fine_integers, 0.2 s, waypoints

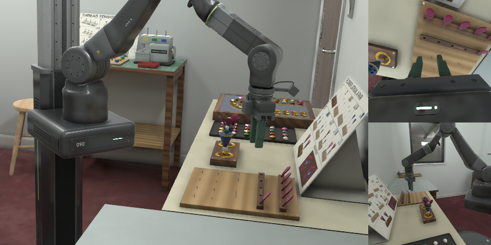R 599 245 115, 0 0 -100, 91 -42 0, 33. Base. Camera 1569 -739 538, -77 58 -27, 59 81 6
59926,24514,11458,-26427,-16932,46,3270,0,0,0

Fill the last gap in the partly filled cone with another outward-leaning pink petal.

65489,21144,10558,-27480,-15232,50,3270,15,-9,0
